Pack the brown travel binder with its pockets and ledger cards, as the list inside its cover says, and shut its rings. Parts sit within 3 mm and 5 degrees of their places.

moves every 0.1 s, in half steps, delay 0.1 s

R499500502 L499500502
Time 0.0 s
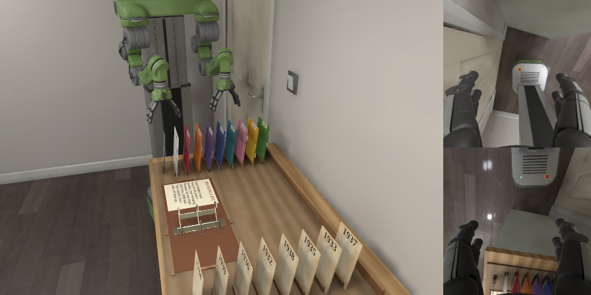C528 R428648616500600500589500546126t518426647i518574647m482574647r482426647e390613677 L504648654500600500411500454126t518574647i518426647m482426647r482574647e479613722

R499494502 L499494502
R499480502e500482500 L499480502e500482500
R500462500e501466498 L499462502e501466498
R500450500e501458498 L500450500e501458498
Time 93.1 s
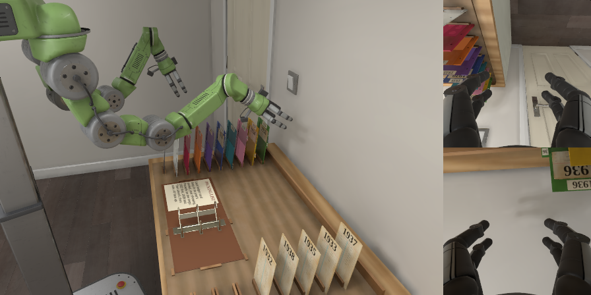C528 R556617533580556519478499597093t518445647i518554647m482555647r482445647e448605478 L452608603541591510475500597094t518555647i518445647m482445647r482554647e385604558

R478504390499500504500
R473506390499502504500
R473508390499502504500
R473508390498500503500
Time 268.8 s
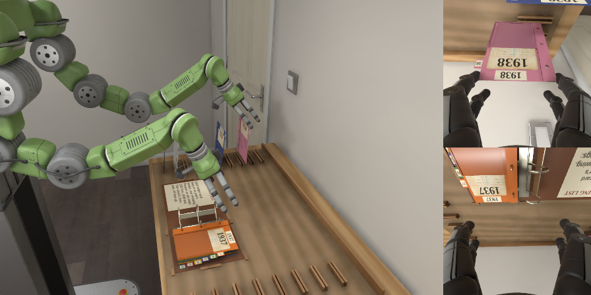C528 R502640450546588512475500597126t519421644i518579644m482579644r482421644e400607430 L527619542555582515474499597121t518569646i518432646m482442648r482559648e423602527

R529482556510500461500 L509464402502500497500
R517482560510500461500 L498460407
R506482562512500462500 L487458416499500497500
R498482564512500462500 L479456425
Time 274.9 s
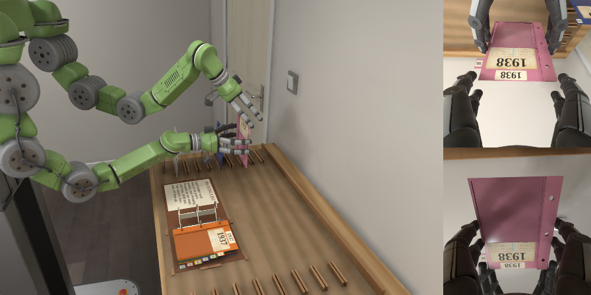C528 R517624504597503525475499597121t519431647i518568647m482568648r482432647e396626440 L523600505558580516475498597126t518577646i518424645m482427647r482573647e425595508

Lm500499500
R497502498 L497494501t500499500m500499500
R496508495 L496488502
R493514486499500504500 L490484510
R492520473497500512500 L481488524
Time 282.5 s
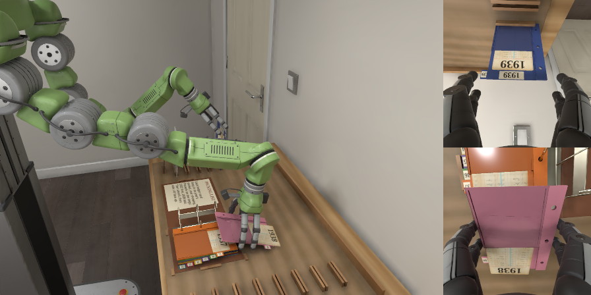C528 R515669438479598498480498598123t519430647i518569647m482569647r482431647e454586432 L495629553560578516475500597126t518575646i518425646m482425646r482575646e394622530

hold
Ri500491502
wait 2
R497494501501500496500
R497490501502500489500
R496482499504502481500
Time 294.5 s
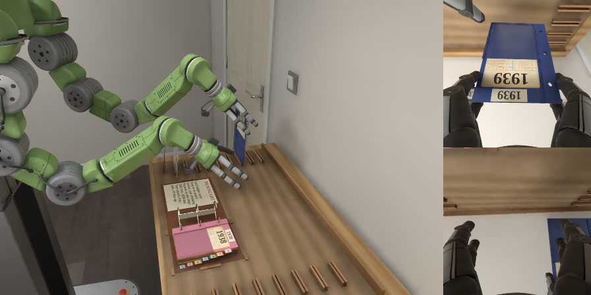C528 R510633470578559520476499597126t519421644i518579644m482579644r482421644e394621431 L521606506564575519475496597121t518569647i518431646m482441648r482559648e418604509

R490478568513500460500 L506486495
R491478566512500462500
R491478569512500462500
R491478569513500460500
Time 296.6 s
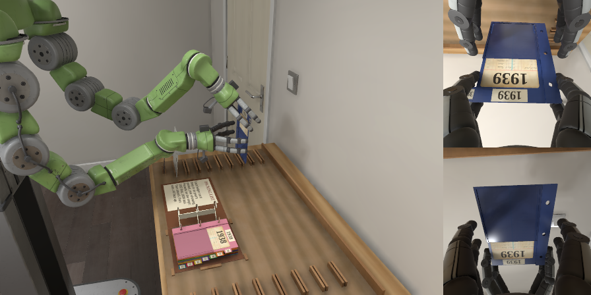C528 R515621503597502525475498597126t519424646i518576646m482576646r482424646e394629438 L522604505564575517475499597122t518569646i518432646m482441648r482559648e420601508

R515496503
R504496501
hold
hold
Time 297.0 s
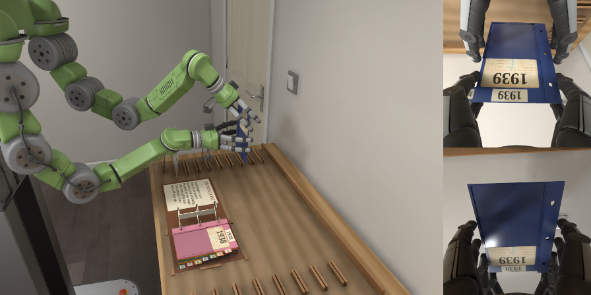C528 R518621504597503525475499597126t519424646i518576646m482576645r482424646e397627440 L522604505564575517475499597122t518569646i518432646m482441648r482559648e420601508

R497500501
Rt500504501i500498501m500498501r500505501
Rt500510500i500492501m500493501r500507500
Rt500511500i500489501m500489501r500506500
Rt500504500i500494501m500494501r500504500
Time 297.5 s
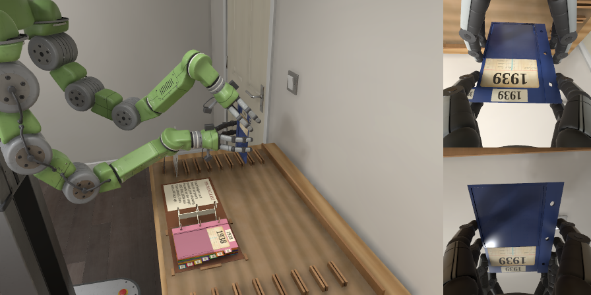C528 R518621504597504525475499597123t519431647i518571647m482571646r482430647e397627440 L522604505564575517475499597122t518569646i518432646m482441648r482559648e420601508

Rt500499501i500498501m500498501
Rt500503503i500493503m500493503r500508503
Rt500508502i500488503m500488503r500512503
Rt500508502
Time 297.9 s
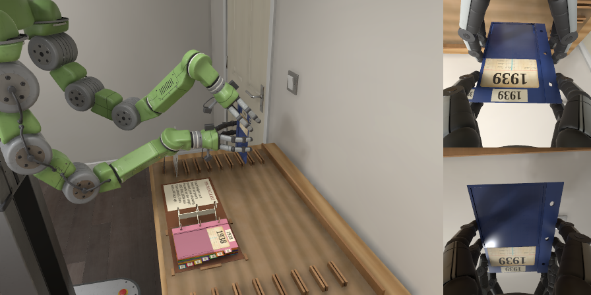C528 R518621504597504525475499597122t519431647i518569647m482569647r482432647e397627440 L522604505564575517475499597121t518569646i518432646m482441648r482559648e420601508

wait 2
Lt500498501i500504501
Lt500501500i500500501
Li500499500m500499500r500501500
Lt500501500i500499500m500498500r500502500
Lt500502500i500498500m500497500r500503500
Lt500503500i500497500m500496500r500504500
Lt500506499i500493499m500488499r500511499
Lt500503500i500496500m500488499r500511499
Lm500491498r500509498
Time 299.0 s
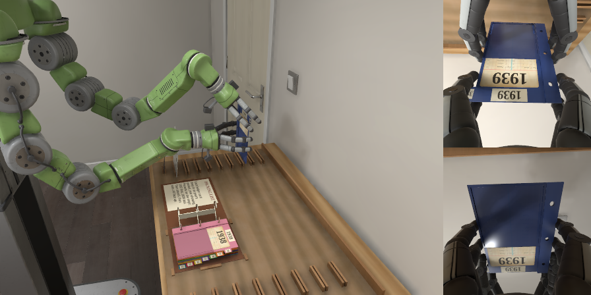C528 R518621504597504525475499597121t519431647i518568647m482568647r482432647e397627440 L522604505564575517475499597126t518575646i518426645m482434648r482566648e420601508

Li500501501r500504499
R497502498 L496496499t500499500
R496508495 L489490498
R495514487497502505500 L483476496498500499500
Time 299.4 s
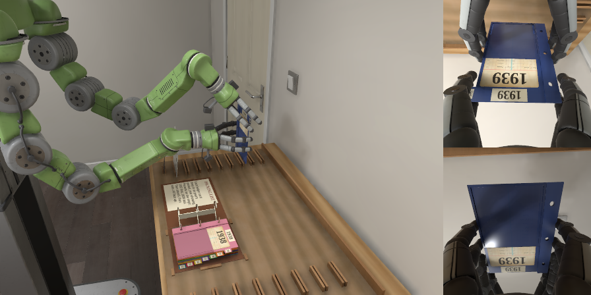C528 R518622504597504525475499597121t519431647i518568647m482568647r482432647e397627440 L522604505564575517475499597126t518576646i518424646m482426646r482575646e420601508

R492520473495502511500 L475460495
R489522456495500521500 L467452499
R486520439494500527500 L458454508499498504500e506494499
R486514432492500533500e490494486 L444470518499498509500e497500508
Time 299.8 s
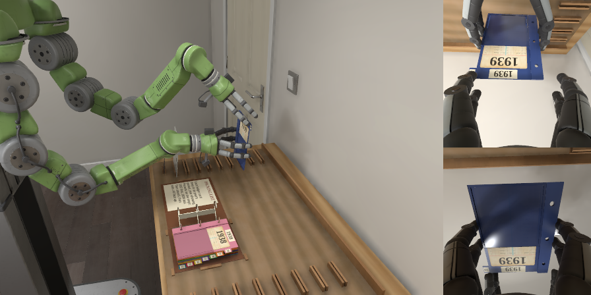C528 R517626498596512524476500597121t519431647i518568647m482568647r482432647e394627438 L518597504565574517475500597126t518575646i518424646m482425646r482575646e419600508

R488514429490500537500 L430494528498500511500
R490514430491500538500 L418520536495500514500
R489512432491500538500 L411532538496500517500
R489512432491500538500 L407536541496498517500
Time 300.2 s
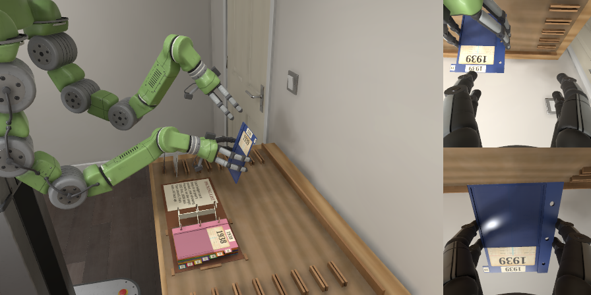C528 R515630483590537523476500597121t519431647i518568647m482568647r482432647e392626433 L504595509560579515475500597126t518575646i518424646m482425646r482575646e415602511

R489514432488500538500e519474496 L405538539496498517500e470516516
R490514430488500538500 L405540539496498517500
R487514431491500538500 L406542538496500517500
R481518432491500538500 L404542541495500518500
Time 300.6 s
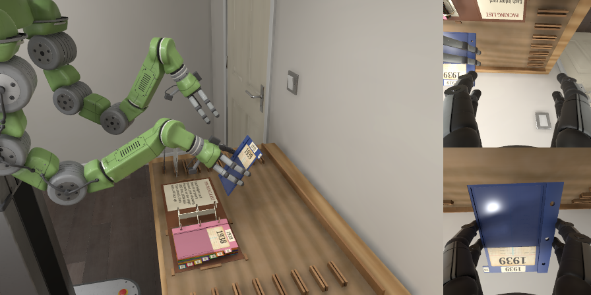C528 R512634469577561520475500597121t519431647i518568647m482568647r482432647e395621432 L485603517551585513475500597126t518575646i518424646m482425646r482575646e405609516

R473520433488500538500 L404538541495500518500
R465522435488500538500 L409542545496498517500
R458526437488500538500 L420546550497498515500
R455530438488500538500 L437548556499500512500
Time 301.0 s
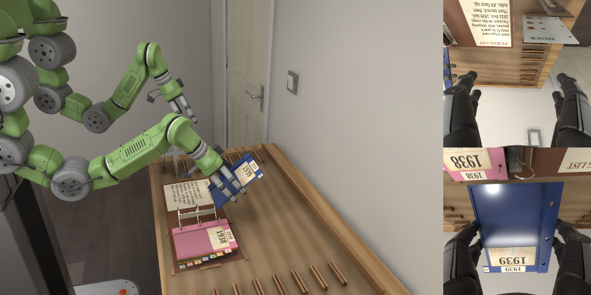C528 R506639455557580515475500597121t519431647i518568647m482568647r482432647e400617430 L466611525541590510475501597126t518575646i518424646m482425646r482575646e386610522

R454532437488500538500 L456550562500500507500
R454534437490502537500 L472544556
R454534440490502537500 L483530542
R455534442490500537500 L490516525
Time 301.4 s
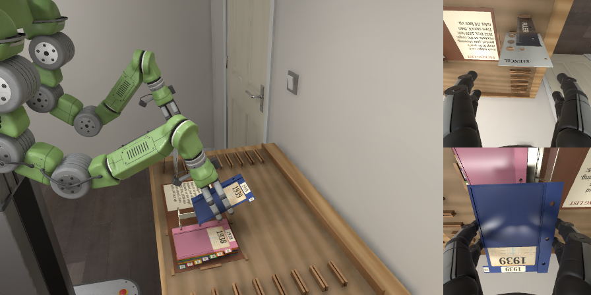C528 R496646441534593509475500597121t519431647i518568647m482568647r482432647e402613428 L456621537537592509474501597126t518575646i518424646m482425646r482575646e376615525

R457536446491500535500
R462542457491500530500
R470546473493500524500
R480542486496500517500
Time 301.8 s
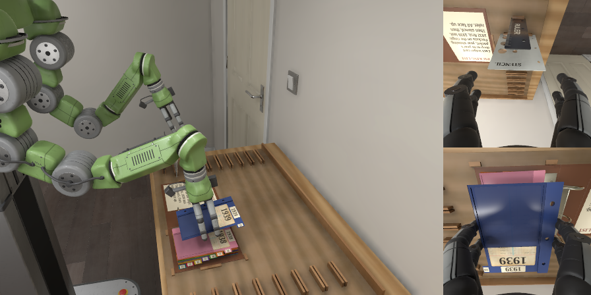C528 R487654430511599503474500597121t519431647i518568647m482568647r482432647e405610427 L455623540537593509474500597126t518575646i518424646m482425646r482575646e376617525

R488532497496500509500
R493518500
R497506501499500502500
R497500501
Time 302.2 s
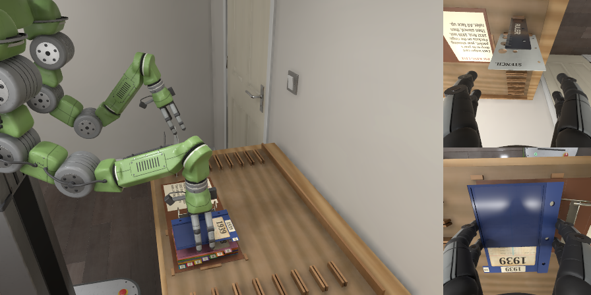C528 R484661429502600500474500597121t519431647i518568647m482568647r482432647e406611427 L455623540536593510474500597126t518575646i518424646m482425646r482575646e376617525

hold
hold
hold
L503504502t500501499i500499499m500498499r500502499
R497502501 L511510502
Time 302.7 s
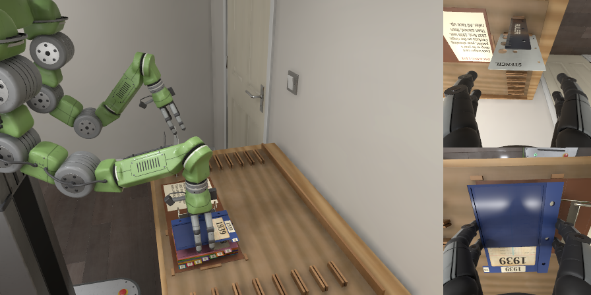C528 R484662429502600501474500597121t519431647i518568647m482568647r482432647e407611427 L455623540537593510474500597126t518575646i518424646m482425646r482575646e376617525

R499506502503502499500 L515522503e507506500
R499510502 L517530504e500506500
R500512500 L511536502e494508498
R497516501t500506501m500489503r500511503e502504501 L503534502500500500500e494516498
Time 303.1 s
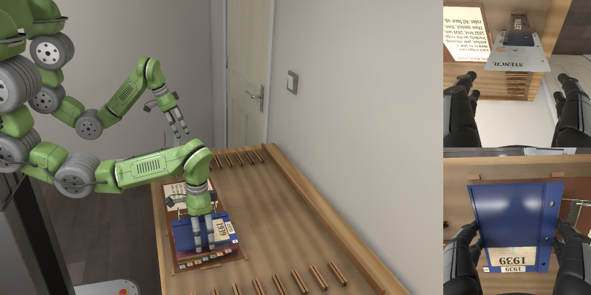C528 R484663429502600502475499597121t519431647i518568647m482568647r482432647e407612426 L458629541536593509474500597126t518576645i518423645m482423645r482577645e376618526

R496516499 L497526501
R496514499 L497514501
R498512499 L496506499
R500508500
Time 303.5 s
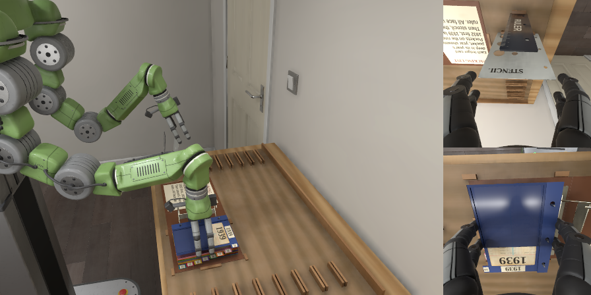C528 R484667429502600502475499597121t519431647i518568647m482568647r482432647e406613426 L459633541536593510474500597126t518576645i518423645m482423645r482577645e375621525

L498500499
hold
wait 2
Rt500503501i500495502m500495502r500506502 Lt500491502i500504502m500505502r500493502
Rt500501500i500500501m500500501r500500501 Lt500485502i500510502m500511502r500488502
